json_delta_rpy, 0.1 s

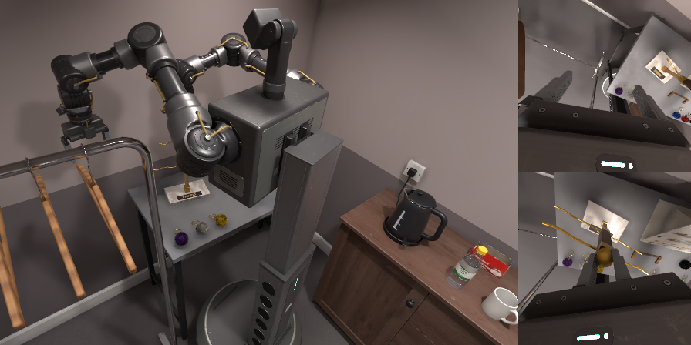R 512 -43 336, -1 0 -100, 25 -97 0, 27. L 536 337 411, 0 0 -100, 0 -100 0, 110. Base. Camera -407 685 1038, 45 -66 -60, -77 -63 10

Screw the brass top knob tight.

{"right": {"grip": 0.34}}
